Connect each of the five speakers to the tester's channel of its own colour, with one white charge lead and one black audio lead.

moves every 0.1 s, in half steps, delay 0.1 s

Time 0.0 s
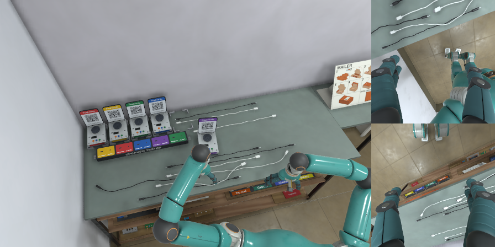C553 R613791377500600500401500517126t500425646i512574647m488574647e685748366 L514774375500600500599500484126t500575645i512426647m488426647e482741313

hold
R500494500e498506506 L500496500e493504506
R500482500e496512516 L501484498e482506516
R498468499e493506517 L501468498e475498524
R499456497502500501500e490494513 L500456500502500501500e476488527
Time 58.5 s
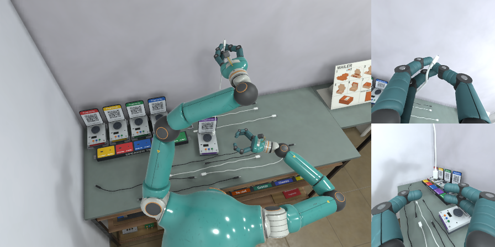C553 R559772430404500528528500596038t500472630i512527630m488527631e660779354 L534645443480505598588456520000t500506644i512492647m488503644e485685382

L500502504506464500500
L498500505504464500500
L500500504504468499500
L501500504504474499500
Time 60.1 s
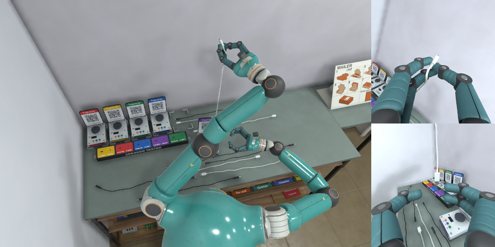C553 R551772434404498527527501596038t500472630i512527630m488527631e655785362 L533645444442500581572454552000t500506644i512492647m488503644e518696372

R450500525
R483502506498500501500
hold
R502500499
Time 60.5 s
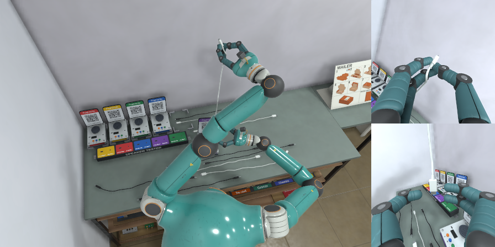C553 R539772440403496525525504597038t500472630i512527630m488527631e646790373 L532646444442500581572454552000t500506644i512492647m488503644e517696373

hold
hold
hold
hold
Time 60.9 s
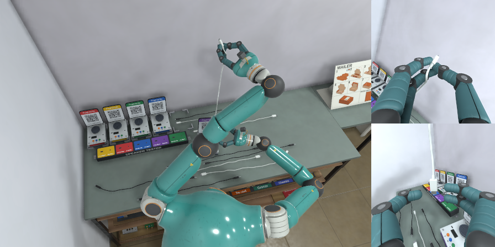C553 R539773440403496525525504597038t500472630i512527630m488527631e646790372 L533646444442500581572454552000t500506644i512492647m488503644e517696373

hold
hold
R485500506501506502500t500505500i500495500m500495500
R469498509501512502500
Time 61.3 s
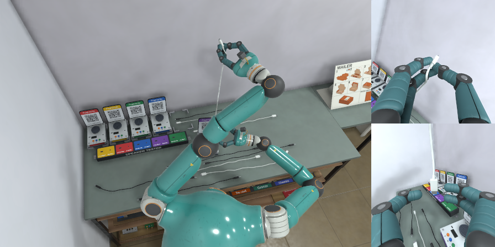C553 R539772440403496525525504597038t500472630i512527630m488527631e646790372 L533646444442500581572454552000t500506644i512492647m488503644e517696373

R469498509501510502500t500501500i500500501m500499500
R477498507t500502499i500499500m500499500
R488500502t500501500i500499500m500499500
R496500501t500500499i500498499
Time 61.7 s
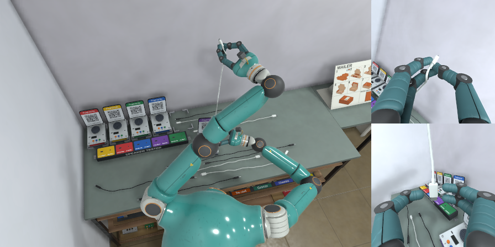C553 R533772442405495531531504595032t500475630i512524631m488524631e644789376 L533646444442500581572454552000t500506644i512492647m488503644e517696373

Rt500502499i500496499m500496499
R500500500t500500499i500499500m500499500
Rt500502499i500498499m500498499
R500500500501500497500t500500501i500501501m500501501
Rt500503501i500496500m500496500
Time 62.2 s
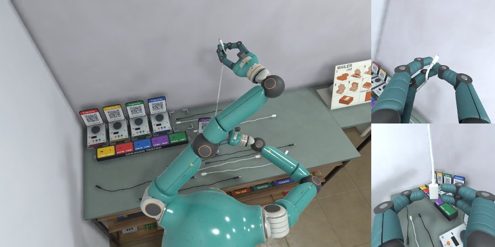C553 R533772442405495531531504595027t500477628i512521630m488521630e644788376 L533646444442500581572454552000t500506644i512492647m488503644e517696373

Rt500504501m500496501
Rt500505500i500495500m500495500
Rt500504500i500495500m500495500
Rt500503500i500495500m500495500
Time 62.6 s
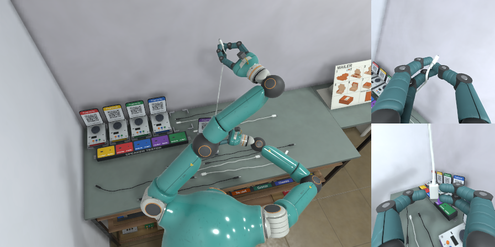C553 R533772442405496531531503595021t500480629i512518630m488518631e644788376 L533646444442500581572454552000t500506644i512492647m488503644e517696373

Rt500503500i500495500m500495500
Rt500503500i500495500m500495500
Rt500499500i500498500m500498500
Rt500501499i500499499m500499499
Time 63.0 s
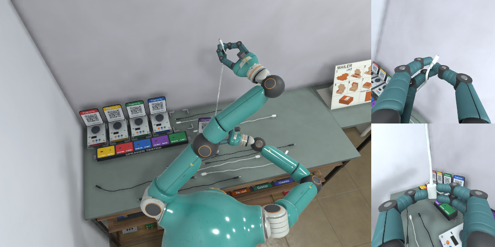C553 R533772442405495531531503595013t500483630i512513631m488513631e644788376 L533646444442500581572454552000t500506644i512492647m488503644e517696373

Rt500503497i500498498m500498498
R500496500t500505497i500497498m500497498
R500480500
R500466500t500505498i500496498m500496498
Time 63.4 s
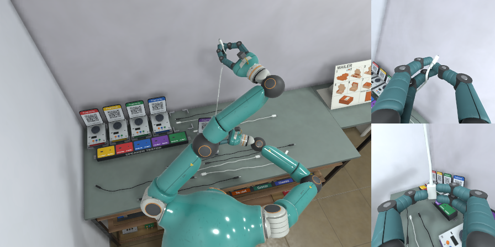C553 R533771442405495531531503595012t500483629i512513630m488513630e644788376 L533646444442500581572454552000t500506644i512492647m488503644e517696373

R500474500
hold
hold
hold
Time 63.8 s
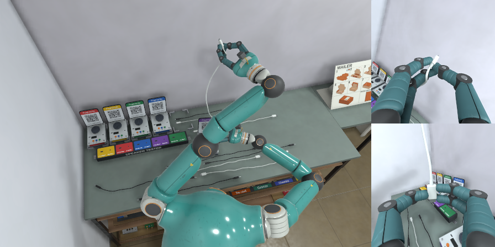C553 R533767442405495531531503595012t500484629i512513630m488513630e645784377 L533646444442500581572454552000t500506644i512492647m488503644e517696373

hold
B499502500
B497508500
B494516500
B490523500
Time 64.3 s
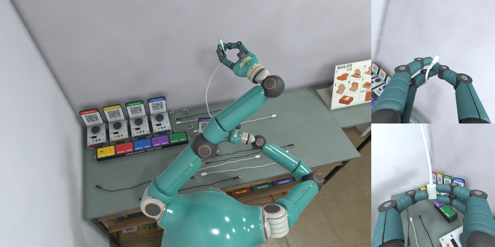C553 R532767442405495531531503595012t500484629i512513630m488513630e644784377 L532646444442500581572454552000t500506644i512492647m488503644e515696372

B488528499
B488530499
B488530500
B489527500
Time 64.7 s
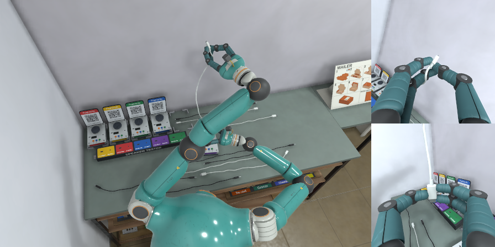C553 R519767438405495531531503595012t500484629i512513630m488513630e632784374 L519645440442500581572454551000t500506644i512492647m488503644e503696369

B491522500
B494515500
B497507500
hold
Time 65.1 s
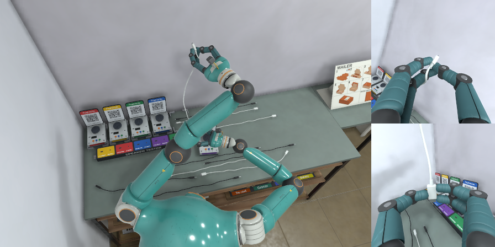C553 R508767436405496531531503595012t500484629i512513630m488513630e620784371 L508645438442500581572454551000t500506644i512492647m488503644e492696367

L507502502500498500500
hold
hold
L496498500
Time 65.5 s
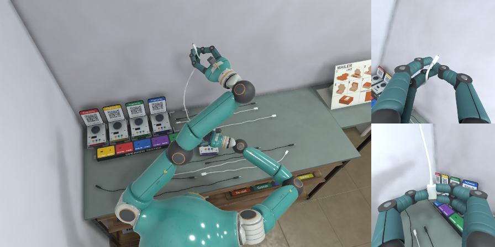C553 R509767436405495531531503595012t500484629i512513630m488513630e621784371 L509646438441500581572454552000t500506644i512492647m488503644e494697366

hold
hold
hold
hold
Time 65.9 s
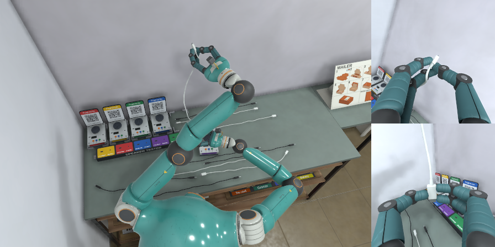C553 R509767436405495531531503595012t500484629i512513630m488513630e621784371 L509646438441500581572454552000t500506644i512492647m488503644e495697366

hold
Re496512500
Re490528497 Le500500500
Re486540497
Re481546496 Le496498501
